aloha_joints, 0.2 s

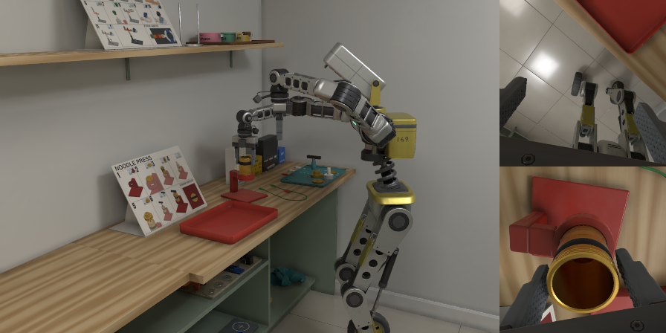R joints 96 24 -103 59 -80 84 -37, 578 -181 175, 0 0 -100, -94 33 0, 66. L joints 137 44 -115 93 -58 98 -136, 428 232 386, 0 0 -100, 0 -100 0, 110. Torso joints 432. Base. Camera 455 2168 757, 4 -97 -25, -100 -4 -1
[2.383, 0.772, -2.008, 1.626, -1.007, 1.710, -2.374, 1.00, 1.674, 0.415, -1.794, 1.028, -1.397, 1.469, -0.641, 0.60, 0.432, 0.000, 0.000, 0.000]

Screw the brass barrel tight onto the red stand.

[2.383, 0.772, -2.008, 1.627, -1.008, 1.709, -2.373, 1.00, 1.668, 0.417, -1.783, 1.030, -1.408, 1.472, -1.136, 0.60, 0.432, 0.000, 0.000, 0.000]
